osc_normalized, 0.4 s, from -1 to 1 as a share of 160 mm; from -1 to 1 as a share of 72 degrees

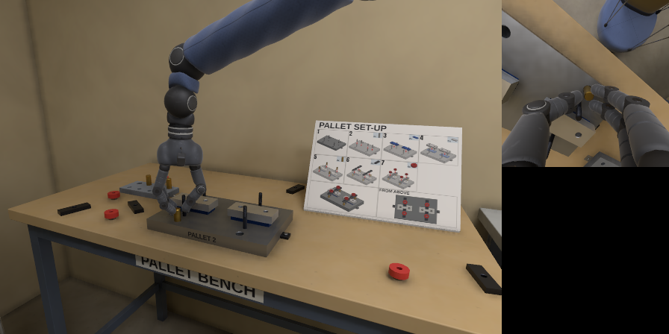R 535 -286 933, -1 6 -100, -28 96 6, 12, tips 0 -16 177, 15 19 178, -15 18 177. Base. Camera -187 -543 1239, 96 10 -26, 10 -99 1

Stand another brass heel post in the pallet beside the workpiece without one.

[0.053, 0.036, 0.438, -0.012, -0.001, 0.017, 0.63, 0.000, -0.062, 0.001, 0.000, 0.027, 0.000, 0.000, 0.025, 0.006, 0.000, 0.000, 0.000]
